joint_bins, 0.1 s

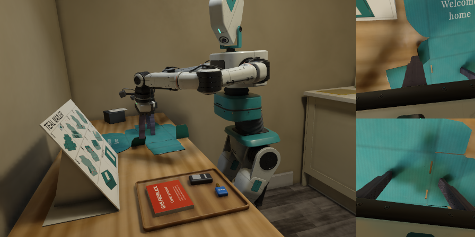R joints 84 27 -91 87 -95 86 -124, 498 -115 15, 1 0 -100, 7 -100 0, 127. L joints 88 33 -87 81 -91 81 -124, 560 142 66, 11 -15 -98, 12 -98 17, 0. Torso joints 357. Base. Camera 592 1208 393, -18 -95 -24, -98 20 -6

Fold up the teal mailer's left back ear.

128 128 128 129 128 128 129 255 127 121 127 125 126 126 132 0 128 128 128 128
